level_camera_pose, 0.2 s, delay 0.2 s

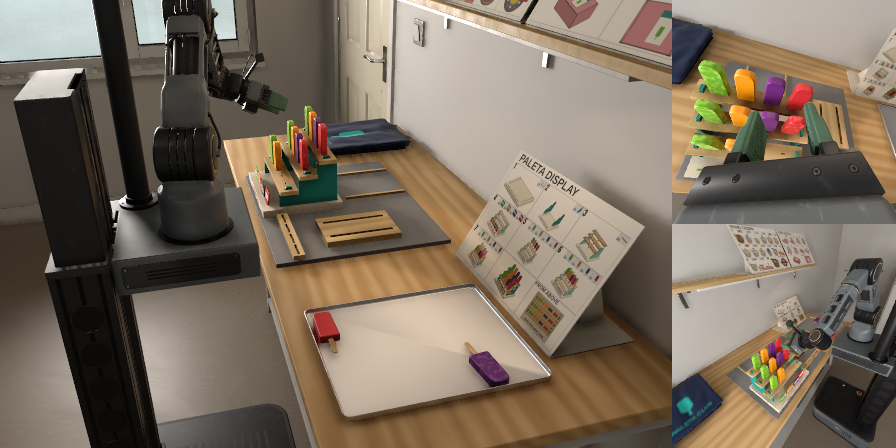R -163 476 1674, 88 43 21, 39 -39 -84, 48. Base. Camera 775, -1 45 89, 100 1 0
R459619668588543521539461416048 B500500500

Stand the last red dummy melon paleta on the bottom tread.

R472625660583554512549439437048
